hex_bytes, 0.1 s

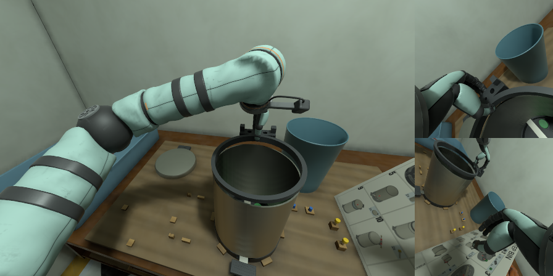R 391 218 103, 0 100 0, -26 0 97, 22, tips 13 23 104, 17 57 105, 3 56 105. L 124 240 367, 4 100 2, -29 3 -96, 26, tips 12 -19 104, 16 -58 105, 3 -58 105. Base. Camera 1333, -3 56 83, 100 5 0

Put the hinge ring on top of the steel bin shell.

800800800800800800B9A8008008008008008008008008008007FB80C80A7EC801DC4800800800800800800800800800800800800
